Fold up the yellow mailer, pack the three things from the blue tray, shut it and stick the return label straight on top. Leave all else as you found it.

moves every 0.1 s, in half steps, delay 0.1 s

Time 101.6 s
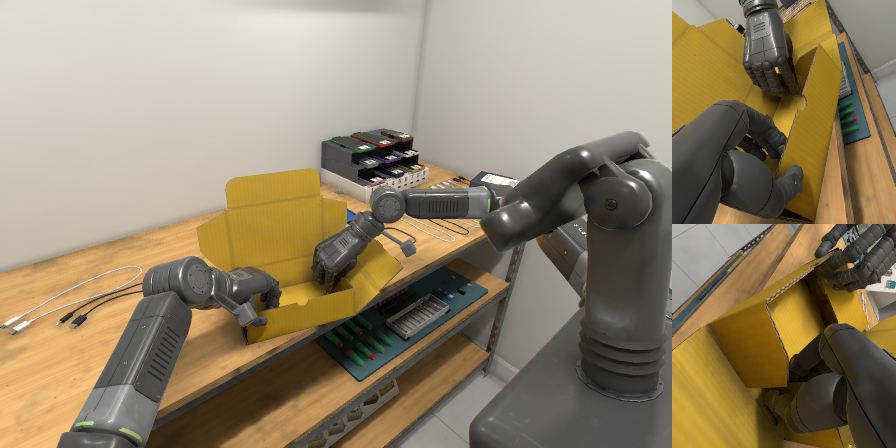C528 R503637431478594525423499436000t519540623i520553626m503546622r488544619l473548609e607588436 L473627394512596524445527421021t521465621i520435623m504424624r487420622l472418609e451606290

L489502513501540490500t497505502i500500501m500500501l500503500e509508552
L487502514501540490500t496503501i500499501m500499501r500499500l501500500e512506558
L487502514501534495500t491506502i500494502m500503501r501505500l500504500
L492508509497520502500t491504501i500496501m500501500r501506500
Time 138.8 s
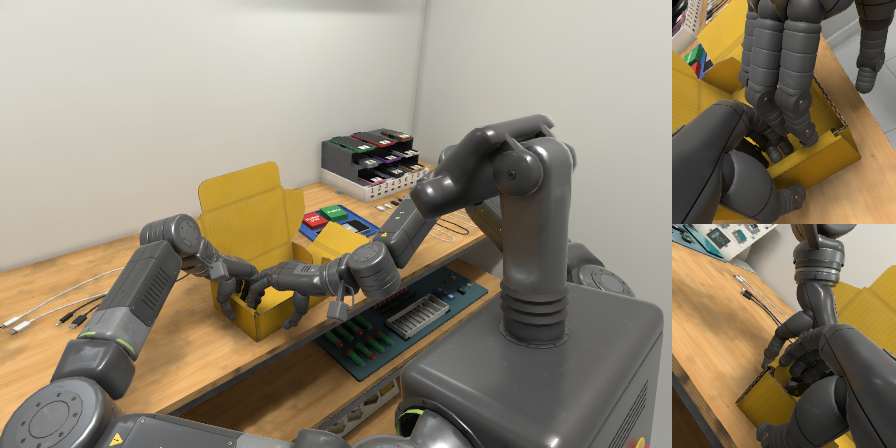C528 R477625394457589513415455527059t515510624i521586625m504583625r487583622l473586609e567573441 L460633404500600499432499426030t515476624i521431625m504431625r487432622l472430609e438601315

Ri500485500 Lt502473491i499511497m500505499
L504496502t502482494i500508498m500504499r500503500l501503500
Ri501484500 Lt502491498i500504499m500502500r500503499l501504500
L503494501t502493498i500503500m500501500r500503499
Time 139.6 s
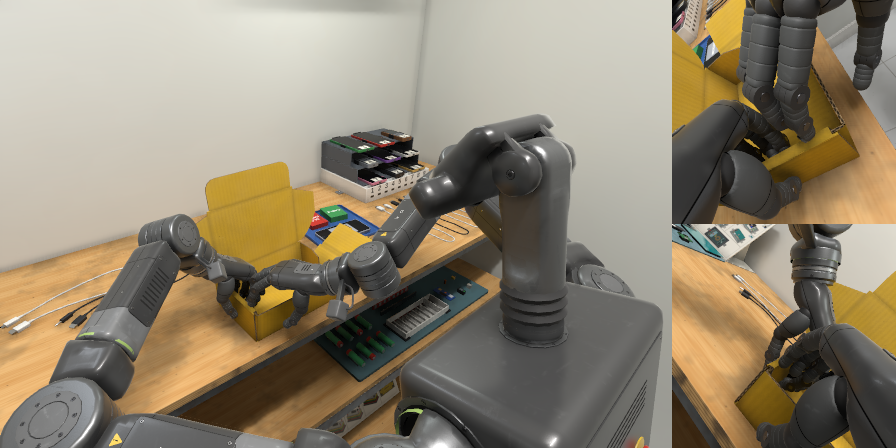C528 R477625394457589513415455528059t515510624i521585626m504583625r487583622l473586609e567573441 L460633404500600499432499427017t515468623i521437624m504435624r487435622l473436609e438601314

L498498497t503483494i500508498m500503499r500503499
Ri500483498 Lt503476491i500512497m500505499r501505499
L498498497m500505498r501505498
Ri500483498 Lt504471486i499515494m500507497r501507498
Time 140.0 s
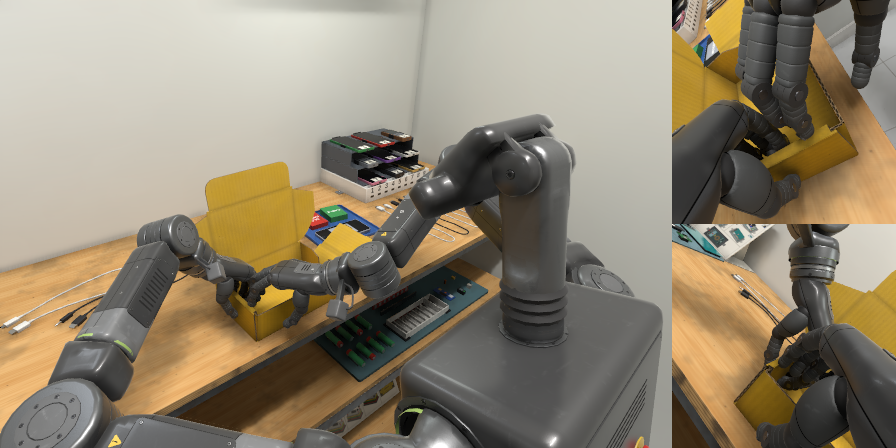C528 R477625394457589514416455528058t515510624i521584626m504583625r487583622l473586609e567573441 L459633404500600499432499426012t515464622i521439624m504436624r487436622l473435609e438601314

L502496499t504474487
L502496499t504475488i499516494m500508498l500503500
Lt504475489
L501496497t505469484i499519492m500509497r500507498l500503500
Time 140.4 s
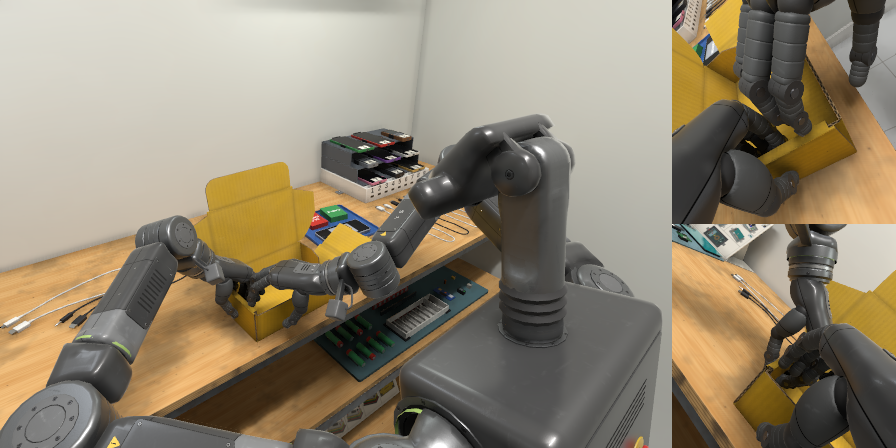C528 R477625394457589514415455528058t515510624i521584625m504583625r487583622l473586609e567573441 L459633403500600499432499427008t515462622i521440624m504438623r488437621l473436609e438601313

Ri501483498 Lt504470485i499518493
L499498498t504471486m501509497
L499498498t504472487i501517493l501502500
Ri500483499 Lt505466482i500521491m501510496r501506498
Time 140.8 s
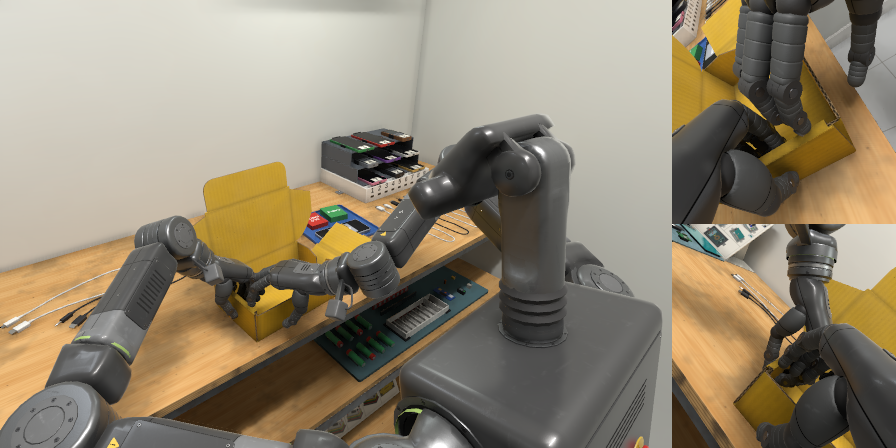C528 R477625394457589514415455528058t515510624i521584625m504583625r487583622l473586609e567573440 L459633403500600499432499427007t515462622i519441624m504439624r487439621l472438609e438601313

Ri500482499 L498498497
Lt505466482m500511496l500502499
Ri499482499 Lt505467483m500510496l500502499
Ri499481499 L497500499
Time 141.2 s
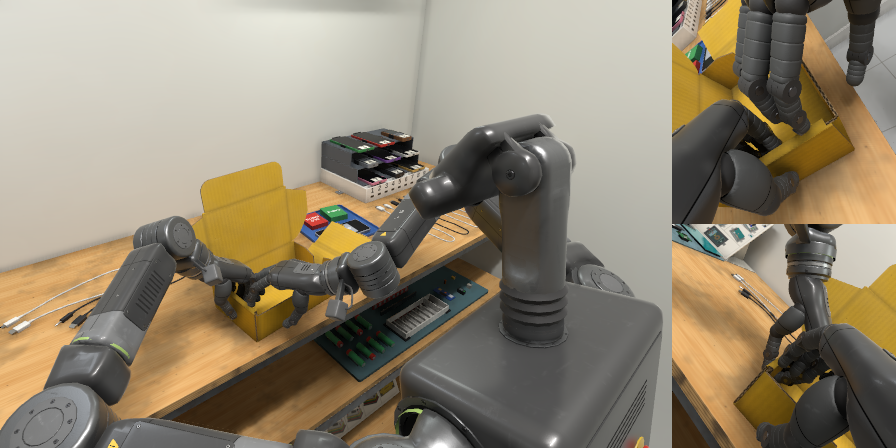C528 R477625394457589513415455528058t515510624i522584625m504583625r487583622l473586609e567573440 L458633403500600499432499427006t515462623i516441624m504440624r488440621l473440609e438601313

Lt506463479i504523490m501511495r500505498
hold
Li503524489
Ri499480498 Ll499500500
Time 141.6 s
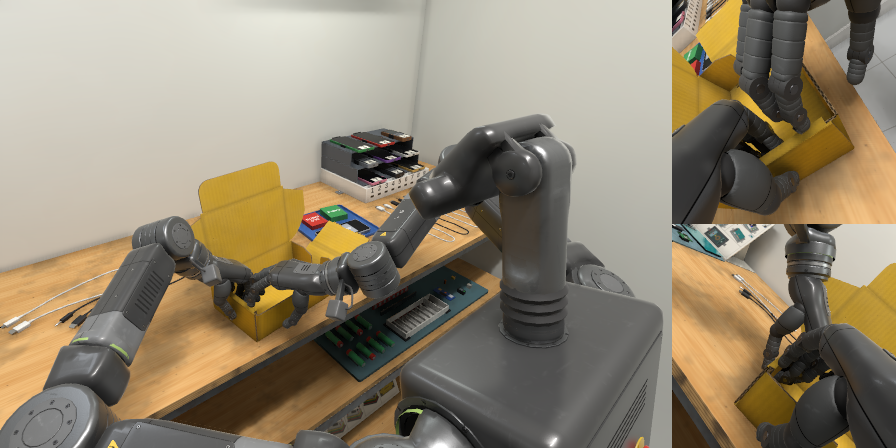C528 R477625394457589513415455528058t515510624i521585626m504583625r487583622l473586609e567573440 L458633403500600499432500427006t515462623i517441624m505440624r487440621l473441609e438601313

hold
Lt504463479i500523489
hold
Ri500480498
Ri500479498 L502500499t504464480l501501500
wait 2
R503528498 Lt503467482i502520491
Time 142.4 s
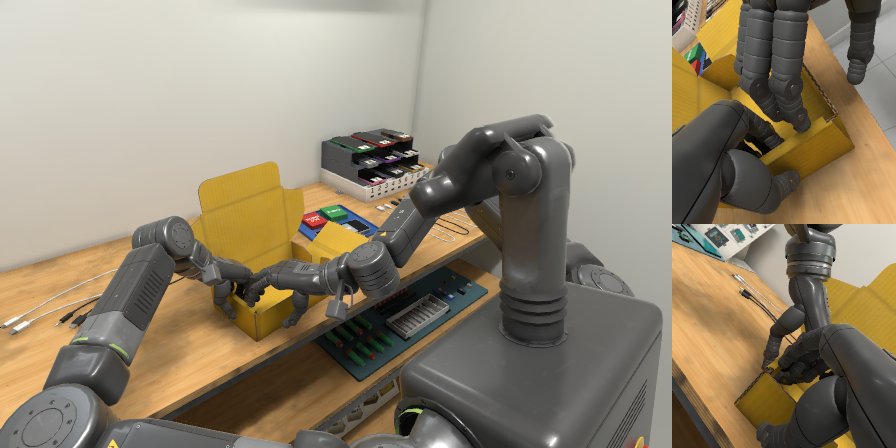C528 R476625394457589513415455528058t515510624i521584626m504583625r487583622l473586609e567573441 L458633403500600499432500427006t516462623i518441624m505440624r487440621l473441609e438601313

Ri499479497 L502502499t502474488i502516493m499508496r501503499
R503530498 Lt500481493i500511496m499506497r500502499
R503532498 Lt499486495i497507498m500505498r500501500l500499500
R504532500i500479497 Lt499489496i499506498m500504498
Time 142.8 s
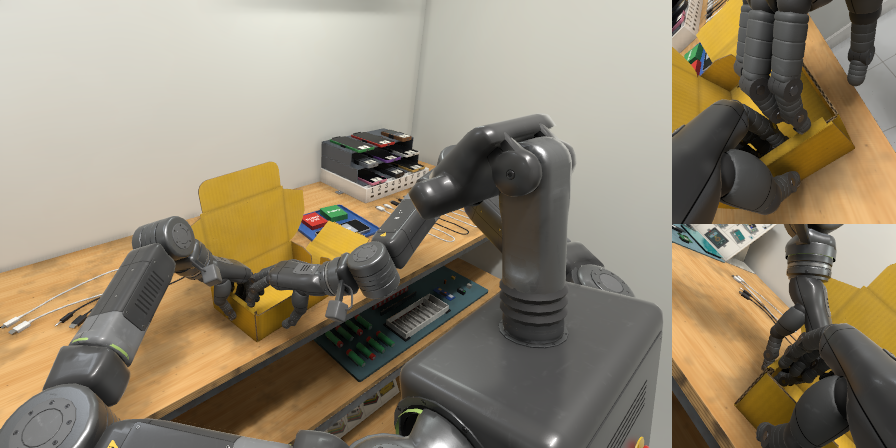C528 R476625394456589513416454528058t515510624i521584625m504583625r487583622l473586609e567573440 L458633403500600499432500426007t515463623i522441625m504440624r487440621l473441609e438601313

Lt499491497m500503499
hold
Ri500478498 Lt500488496i499509497m500504498
Lt500486495m501505498
Lt501485495i499510497
Lt501484495
Ri499477497 Lt501484494i500511496m500506498
hold
R502526499 L500502500t500487496i500509497m500505498
R504518500i500476498 L500500500t500488496i499508497
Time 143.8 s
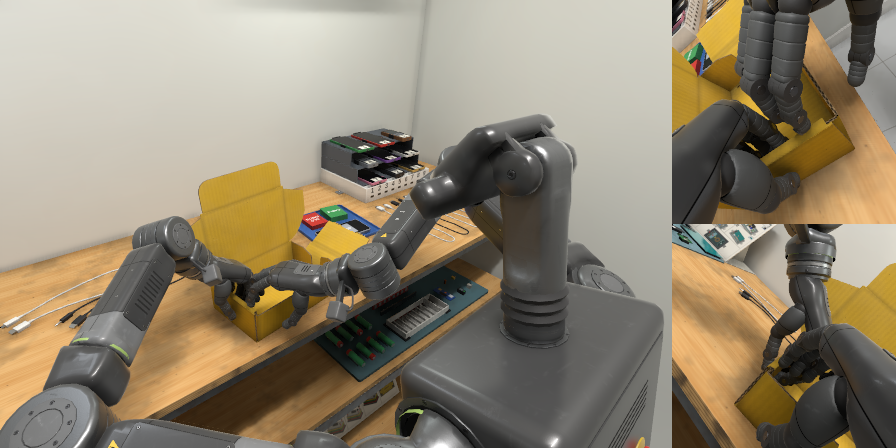C528 R476625394456589513416454528058t515510624i521585625m504583625r487583622l473586609e567574441 L458633402500600499432499426007t515463624i521441625m504440624r487440621l473440609e438601313

R504510500 L503498501t500489496m500504498
R504504500 Lt500490497i499507498
R505502497
hold
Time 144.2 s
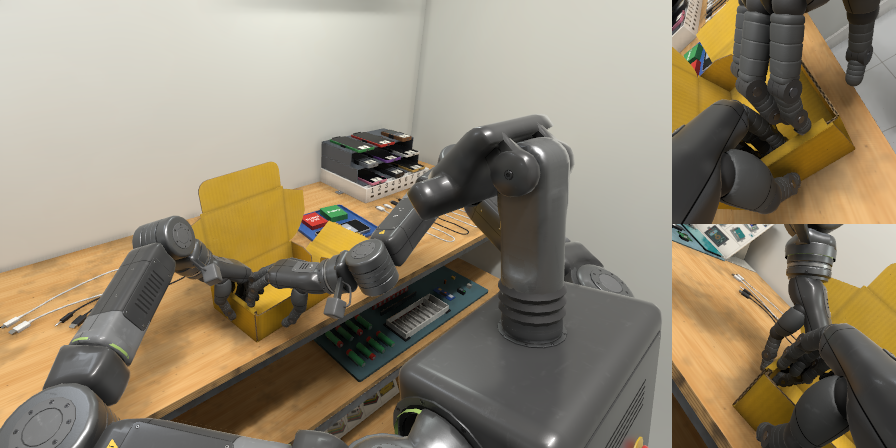C528 R476624394458590513415456528057t515510624i522581626m504583625r487583622l473586609e567573440 L458633403501600499432499426008t515464624i521441625m504441624r487440621l473440609e438601313

Ri499483497
Ri499486497 Lt501481492i499512495m500506497r500502499
Ri499488497 Lt503471487i499517493m501509496r501503499
Ri499490497
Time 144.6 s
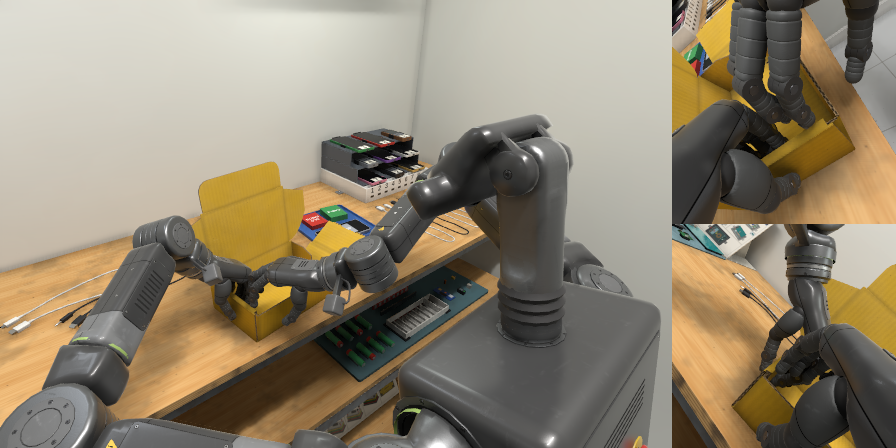C528 R476623394459590513414457528054t515510624i521576626m504583625r487583622l473586609e567572440 L458633403500600499432499426008t515464624i521441625m504441624r487440621l473440609e438601313

Ri499496499 Lt503470486i499519492m501510496l500501500
Ri500503500 Lt504464480i499522489m500512494r500504499
Ri501513502 L502498499t505463479i499523489
Ri501515502 Lt505462479i500524489m501513494r500505498l500501500
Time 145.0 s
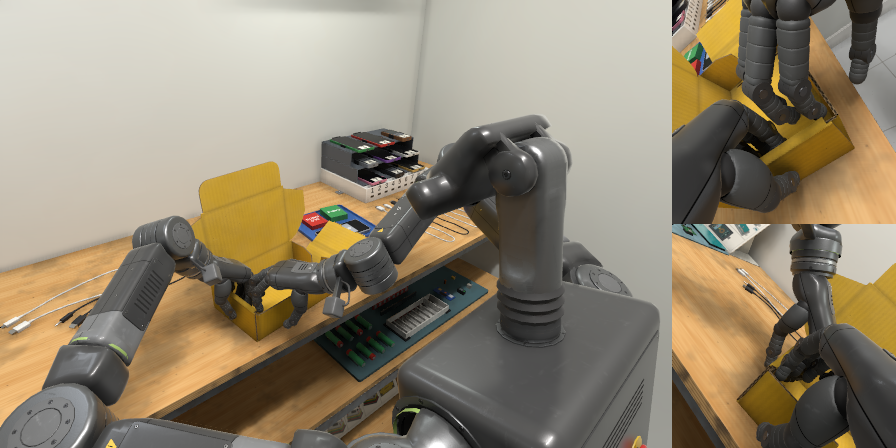C528 R477625394461591512414459529050t515510624i520568623m504583625r487583622l473586609e567572440 L458633403500600499432499426005t515462623i520442625m504441624r488441621l473441609e438601313

Ri501515501 Li500524489
Ri501512500 Lt506462478i500523489
Ri501509500
hold
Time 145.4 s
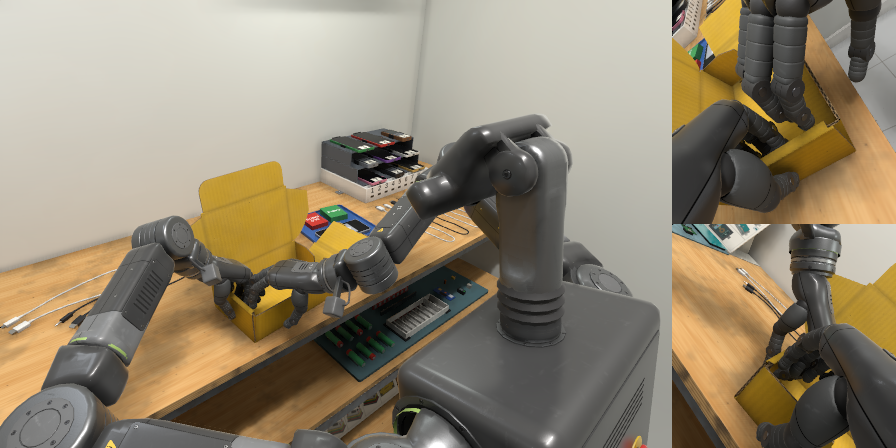C528 R477625394461591513413459529058t515510624i521583625m504583625r487583622l473586609e567572440 L458633402500600499432499427004t514462624i521444625m505442624r487441621l473441609e438601312

hold
hold
R500492500i501503500
R497484499
R494484497i501502500
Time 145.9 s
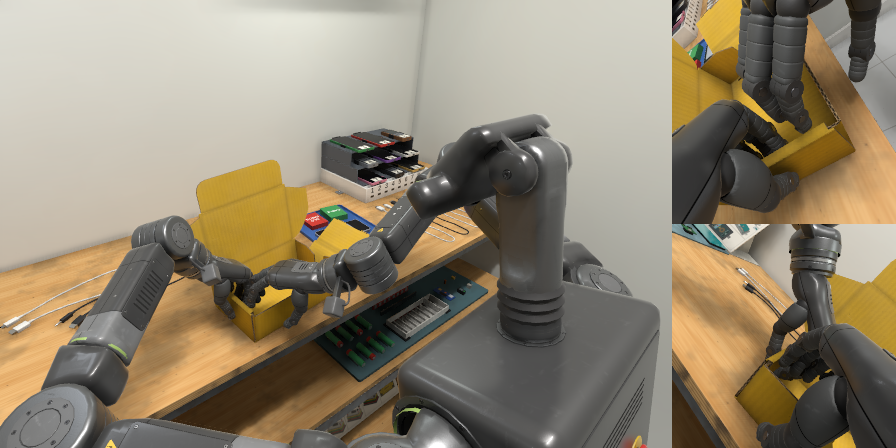C528 R477625394461591513413459529059t515510624i521585625m504583625r487583622l473586609e567572440 L458633402500600499432499427004t514462624i520444625m505442624r487441621l473441609e438601312

R494496494i500498500e491494492
R497508495i499496500
R502514499 L503498501
R504520500i500498500
